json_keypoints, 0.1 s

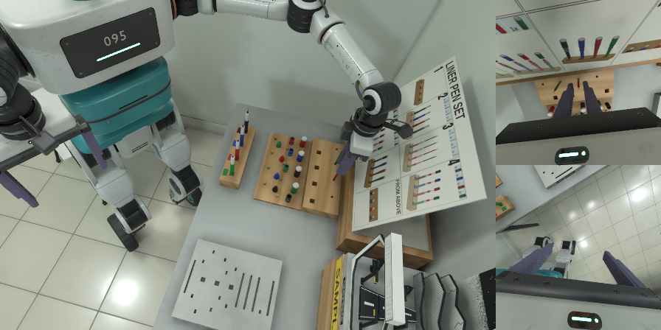R 297 -224 261, 0 0 -100, 0 -100 0, 128. L 590 364 106, 0 0 -100, 58 -82 0, 24. Base. Camera 747 -195 817, -38 41 -83, 66 75 7
{"right": {"points": [297.3, -224.4, 381.5, 297.4, -150.4, 261.5, 297.4, -298.4, 261.5]}, "left": {"points": [589.9, 364.6, 226.2, 602.7, 346.4, 106.2, 577.3, 382.5, 106.2]}, "base": [0.0, 0.0, 0.000]}

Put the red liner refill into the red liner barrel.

{"left": {"points": [590.2, 364.2, 226.0, 595.9, 355.7, 106.0, 584.4, 372.1, 106.0]}}
